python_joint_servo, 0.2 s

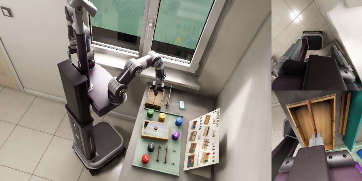R joints 2 48 32 79 -1 21 -37, 471 -205 73, 0 -1 -100, 58 -82 0, 4. L joints 80 11 34 125 1 10 -2, 104 433 196, 0 -1 -100, 98 -20 0, 94. Torso joints 815. Base. Camera -528 -895 1544, 46 43 -77, 76 -65 9
right.servo_j([0.037, 0.836, 0.566, 1.371, -0.014, 0.368, -0.642])
right.gripper.move(0.004)
left.servo_j([1.399, 0.194, 0.600, 2.178, 0.012, 0.174, -0.038])
left.gripper.move(0.094)
torso.move(0.815)
base.move(0.000, 0.000, 0.000)

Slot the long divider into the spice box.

right.servo_j([0.036, 0.848, 0.569, 1.364, -0.014, 0.360, -0.636])
right.gripper.move(0.000)
